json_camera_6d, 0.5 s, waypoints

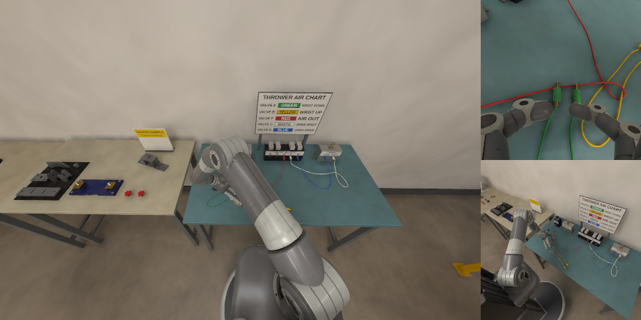R -23 166 1011, 68 30 67, 45 55 -70, 21, tips 0 -23 157, 30 124 157, 0 21 160, -30 125 157. Base. Head 6 49. Camera 916, 0 -66 -75
{"arm": {"position": [-0.023, 0.166, 1.011], "rotation": [0.585, -0.775, -0.239, 0.448, 0.554, -0.702], "gripper": 0.021, "thumb": [0.000, -0.023, 0.157], "index": [0.030, 0.124, 0.157], "middle": [0.000, 0.021, 0.160], "ring": [-0.030, 0.125, 0.157]}, "base": [0.000, 0.000, 0.000], "head": [0.102, 0.851]}

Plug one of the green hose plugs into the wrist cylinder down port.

{"arm": {"position": [-0.002, 0.181, 1.039], "rotation": [0.576, -0.784, -0.230, 0.467, 0.547, -0.695], "gripper": 0.021, "thumb": [0.000, -0.023, 0.158], "index": [0.030, 0.124, 0.157], "middle": [0.000, 0.022, 0.161], "ring": [-0.030, 0.125, 0.158]}, "base": [0.000, 0.000, 0.000], "head": [0.100, 0.851]}
